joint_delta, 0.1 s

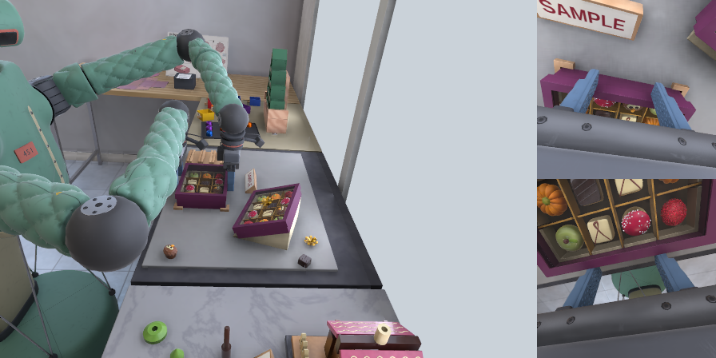R joints 96 33 -89 126 97 -91 93, 563 -5 876, -1 0 -100, -1 -100 0, 70. L joints 113 26 -111 104 -73 75 72, 732 -7 877, 1 0 -100, -1 -100 0, 70. Torso joints 477. Base. Camera 745 -923 1428, 10 86 -50, 99 -6 9

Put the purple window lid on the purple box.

R495501497500490504498499 L496500498502498498502499 B500500500
